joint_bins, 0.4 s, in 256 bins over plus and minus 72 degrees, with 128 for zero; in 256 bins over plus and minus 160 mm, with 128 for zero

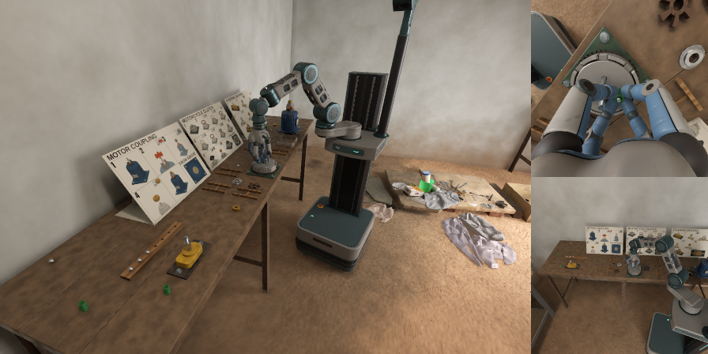R joints 36 -11 31 92 0 57 49, 581 -277 74, 0 0 -100, 27 -96 0, 14, tips 0 -16 156, 16 0 157, 0 16 157, -16 0 157. Torso joints 566. Base. Camera 1525 419 617, -72 -50 -49, -57 82 -1

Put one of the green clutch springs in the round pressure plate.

127 129 123 125 128 136 128 64 128 118 129 139 128 128 128 139 128 117 128 128 128 128 128 128
